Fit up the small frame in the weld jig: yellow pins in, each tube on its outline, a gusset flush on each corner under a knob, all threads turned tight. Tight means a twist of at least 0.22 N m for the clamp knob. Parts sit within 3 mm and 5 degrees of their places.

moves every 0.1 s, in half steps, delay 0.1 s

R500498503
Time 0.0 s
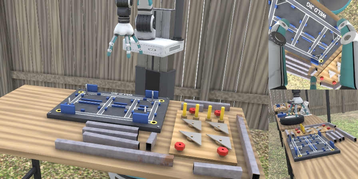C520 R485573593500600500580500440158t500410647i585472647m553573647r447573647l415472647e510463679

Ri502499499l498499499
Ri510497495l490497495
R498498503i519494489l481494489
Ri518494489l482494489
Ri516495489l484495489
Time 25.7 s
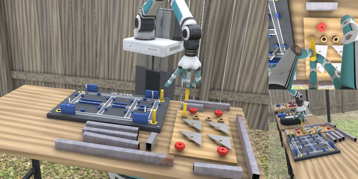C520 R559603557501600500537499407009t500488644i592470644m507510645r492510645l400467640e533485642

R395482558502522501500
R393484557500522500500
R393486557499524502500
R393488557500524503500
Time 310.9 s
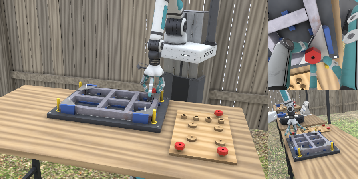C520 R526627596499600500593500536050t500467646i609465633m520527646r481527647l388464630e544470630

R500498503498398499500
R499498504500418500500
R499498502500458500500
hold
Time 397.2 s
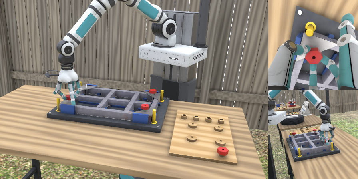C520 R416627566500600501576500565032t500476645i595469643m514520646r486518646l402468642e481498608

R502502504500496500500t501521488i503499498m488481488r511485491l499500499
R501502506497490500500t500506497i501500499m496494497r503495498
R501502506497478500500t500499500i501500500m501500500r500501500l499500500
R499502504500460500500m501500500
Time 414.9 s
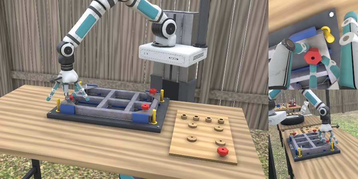C520 R416628567500600500477500597042t500470645i599468641m515523645r482524646l404469642e481498608

R502498501500400500500t500499501i506498495m502502501l492497494
R500498500500398500500m502502501l492497494
R499498502500398500500t500499501i507497494m502502501r499501501l493498494
R500498503500398500500t500499501m502502501r499501501l492498493
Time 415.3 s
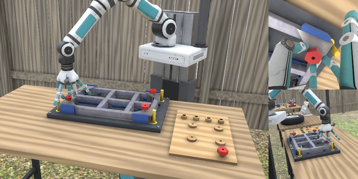C520 R416628566500600500416500554046t500469646i601467639m517525646r482525646l396466636e481499608

R500498503500398500500i512496490r499501501l492498494
R502498501500400500500t500499500l494498495
R502498501500400500500r500501500
R502498501500398500500
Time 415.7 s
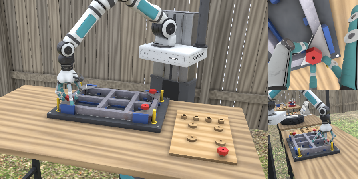C520 R416628567500600500402500480049t500467646i611464631m519526646r481526647l388464630e481499608

R502498501500398500500l499500499
R502498501500398500500
R502498501500398500500
R500498503500400500500
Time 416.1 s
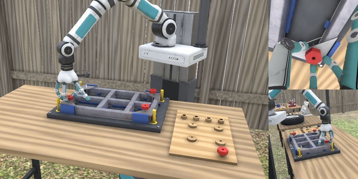C520 R416628566500600500453500412049t500467646i612463630m519526646r481527647l388464629e481499608

R500498503500400500500
R502498501500398500500
R502498501500398500500
R502498501500398500500
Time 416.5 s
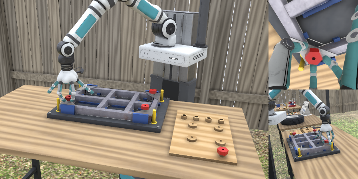C520 R416628567500600500519500402049t500467646i612463630m519526646r481527647l387464629e481499608

R502498501500398500500
R502498501500400500500
R500498503500400500500
R500498503499398502500
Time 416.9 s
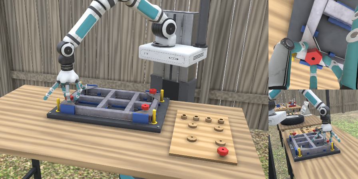C520 R416628567500600501582500443049t500467646i612463630m519526646r481527647l387464629e481499608

R502498501499398502500
R502498501500398500500
R502498501500398500500
R500498503500410500500
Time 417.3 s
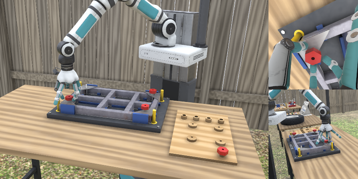C520 R416628566500600500599500517049t500467646i612463630m519526646r481527647l387464629e481498608

R500498503500446500500
hold
hold
hold
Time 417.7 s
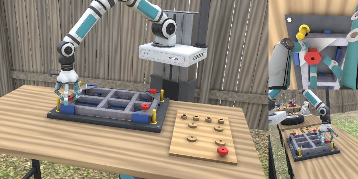C520 R416628567500600500592500540049t500467646i612463630m519526646r481527647l387464629e481499608

Rt500503500m498497500r502497500
R502498501500502500500t500507500m496494500r504494500
R502498501500504500500t500510500m497496500r506492500
R502498501500508500500t500504500m497496500r503496500
R503498502500520500500t500501500m499498500
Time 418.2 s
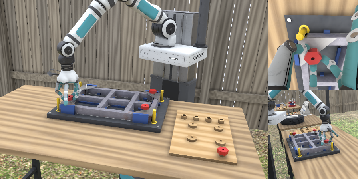C520 R415628566500600500593500537037t500473647i612463630m515522646r485522647l387464629e481499608

R503498502500536500500t500512494i499500501m494491496r506491495l502500502
R502500501500564500500t500525486i496501503m488483489r512482489l506502505
R502498501500588500500t500529482i493502506m486481486r514479485
R502498501500600500500t500525484i494502505m487484488r511480487l506502505
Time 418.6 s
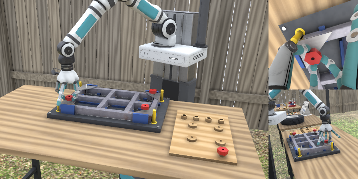C520 R416628567500600500600500491031t500476646i609464633m514518645r488521646l392465633e481499608

R502498501500602500500t500527482i494502505m485482486r512477485l506502505
R500496503500602500500t500529481i494502505m484481485r513476484l506502505
R499496502500602500500i494502504l506502504
R499496502500602500500t500528481i494502504r513475483l506502504
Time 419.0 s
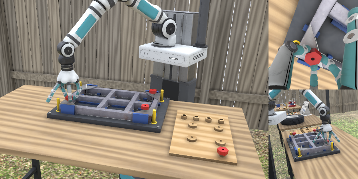C520 R416628567500600500557500418031t500477645i600467639m514518645r488521646l400468639e481499608

R499496502502602501500l507502504
R499496502502602501500i495502503l507502504
R499496502500602500500
R498496503499602502500i496502502r512475483l505502503
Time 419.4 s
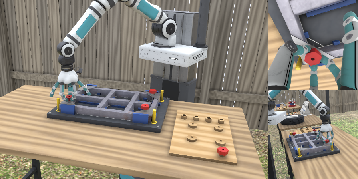C520 R416628566501600500493500400031t500476645i596469642m514518645r488521646l406469643e481499608

R498496503502602501500i497501502l504501502
R498496503500602500500i497501502
R499496504500602500500
R499496504500602500500
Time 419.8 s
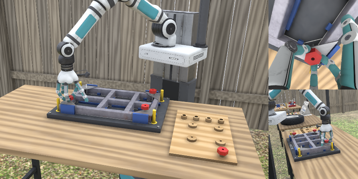C520 R416629566500600500425500434031t500476645i592470644m514518645r488521645l410470645e481499608

R499496504500602500500
R499496504500602500500i501500499r511474483l501501500
R499496504501602498500
R501496506501602498500
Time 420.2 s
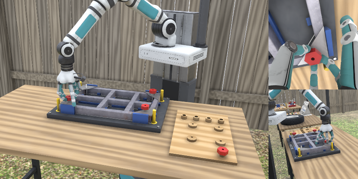C520 R416629566501600500400501506031t500476645i592470644m514518645r488521645l411471645e481499608

R501496506500602500500i498500501m483481485
R501496506500602500500
R501496506500602500500
R503496507500602500500
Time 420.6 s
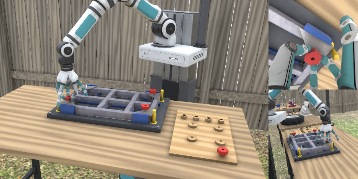C520 R415629566500600499433501574031t500476645i591470645m513518645r487520645l411471645e481499608

R504496505501602498500
R504496505501600498500
R504496505500600500500m484482485r510474483
R504496505500602500500
